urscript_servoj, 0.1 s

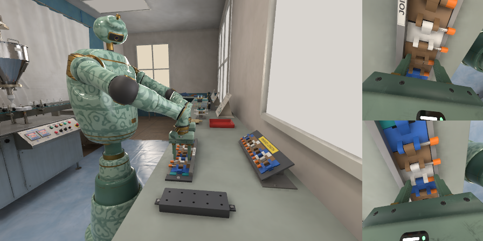R joints 77 35 -102 93 97 -82 -4, 453 -180 28, 0 0 -100, -100 1 0, 56. L joints 65 10 -87 78 91 -98 9, 451 11 27, 2 -1 -100, -100 0 -2, 56. Torso joints 404. Base. Camera 555 -914 365, -14 97 -21, 99 14 -2
servoj([1.3368, 0.6190, -1.7858, 1.6175, 1.6898, -1.4238, -0.0700]) # right
rq_move(125) # right
servoj([1.1421, 0.1803, -1.5155, 1.3672, 1.5957, -1.7059, 0.1581]) # left
rq_move(124) # left
set_torso([0.404])
set_base([0.000, 0.000, 0.0000])

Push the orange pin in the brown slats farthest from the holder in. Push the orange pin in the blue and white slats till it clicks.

servoj([1.3334, 0.6244, -1.7849, 1.6235, 1.6651, -1.4130, -0.0752]) # right
rq_move(90) # right
servoj([1.1375, 0.1828, -1.5222, 1.3691, 1.6097, -1.7155, 0.1547]) # left
rq_move(89) # left
set_base([0.000, 0.000, 0.0006])
